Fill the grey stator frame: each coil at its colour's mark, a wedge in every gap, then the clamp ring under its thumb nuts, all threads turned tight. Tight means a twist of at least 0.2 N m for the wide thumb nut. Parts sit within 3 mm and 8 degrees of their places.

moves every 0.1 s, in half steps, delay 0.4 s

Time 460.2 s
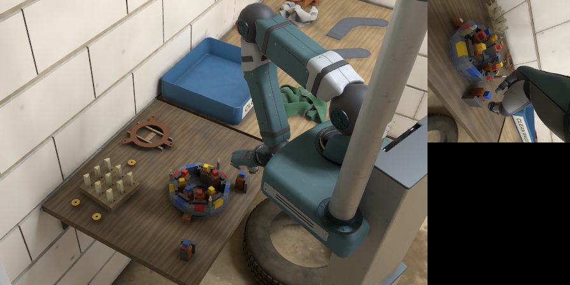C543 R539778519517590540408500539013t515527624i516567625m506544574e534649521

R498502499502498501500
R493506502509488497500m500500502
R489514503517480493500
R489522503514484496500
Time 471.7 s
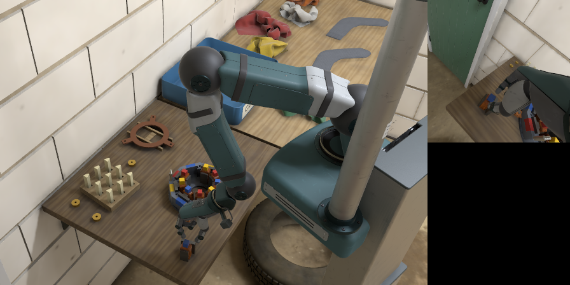C543 R498778452495598483404500529014t515527624i515567625m507544574e502643458

R500524500
R500516500
R502510501
hold
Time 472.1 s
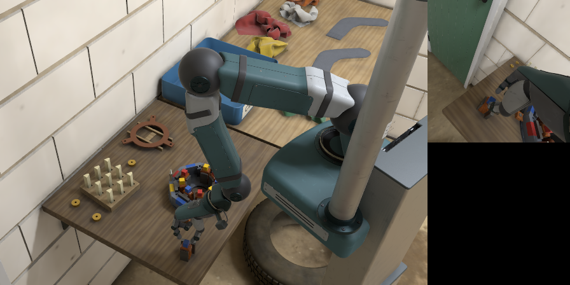C543 R495780453495598483404500529014t515527624i515567625m507544574e501644458

hold
Rt500504500i500496500
hold
Rt500504500i500496500
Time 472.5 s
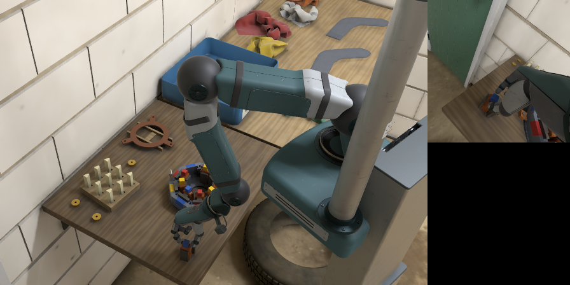C543 R495784453495598483404500529014t515527624i515567625m507544574e501649458

Rt500504500i501496500
Ri501496500
Rt500503500i501496500
Rt500504500i500496500
